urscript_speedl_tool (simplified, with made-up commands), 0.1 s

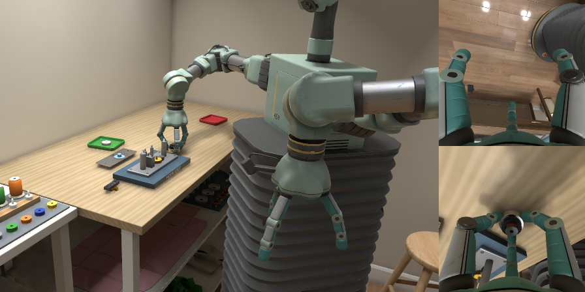R -134 532 1377, 0 100 0, 97 0 -24, 38, tips 0 -27 147, 23 13 147, -24 14 147. L 153 379 596, 0 100 0, -29 0 96, 142, tips 0 82 147, 71 -41 147, -71 -41 147. Base. Camera 555, 2 35 94, 100 -6 0

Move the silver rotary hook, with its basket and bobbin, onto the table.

right: speedl(in_tool([0.000, 0.000, 0.000, 0.00, 0.00, 0.00]), a=5)
right: rq_move(213)
right: set_thumb([0.000, -0.063, 0.020])
right: set_index([0.065, 0.040, 0.030])
right: set_middle([-0.070, 0.045, 0.030])
left: speedl(in_tool([0.000, 0.000, 0.000, 0.00, 0.00, 0.00]), a=5)
left: rq_move(0)
left: set_thumb([0.000, 0.000, 0.000])
left: set_index([0.000, 0.000, 0.000])
left: set_middle([0.000, 0.000, 0.000])
set_base([0.000, 0.000, 0.00])
